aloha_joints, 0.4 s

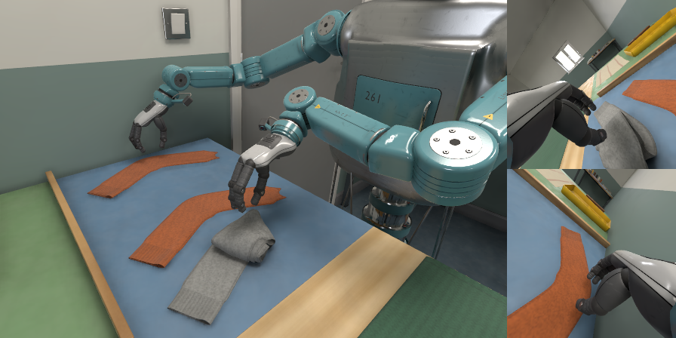R joints 34 59 -19 81 58 -57 6, 553 -504 855, 0 0 -100, 100 -6 0, 44, tips 15 17 124, 21 76 125, 4 76 125. L joints 71 1 -86 95 5 -110 96, 519 -28 906, 34 11 -94, -89 -29 -35, 42, tips 15 -19 124, 21 -75 125, 4 -75 125. Torso joints 279. Base. Camera 775 344 1216, -52 -71 -47, -81 58 2
[1.231, 0.011, -1.502, 1.660, 0.081, -1.915, 1.680, 0.43, 0.015, -0.019, 0.124, 0.021, -0.075, 0.125, 0.004, -0.075, 0.125, 0.599, 1.035, -0.340, 1.405, 1.011, -1.001, 0.104, 0.46, 0.015, 0.017, 0.124, 0.021, 0.076, 0.125, 0.004, 0.076, 0.125, 0.279, 0.000, 0.000, 0.000]

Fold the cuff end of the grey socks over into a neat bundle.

[1.245, 0.081, -1.377, 1.434, 0.227, -1.638, 1.583, 0.41, 0.015, -0.019, 0.125, 0.021, -0.073, 0.125, 0.004, -0.075, 0.125, 0.599, 1.035, -0.340, 1.404, 1.012, -1.001, 0.103, 0.46, 0.015, 0.017, 0.124, 0.021, 0.076, 0.125, 0.004, 0.076, 0.125, 0.279, 0.000, 0.000, 0.000]
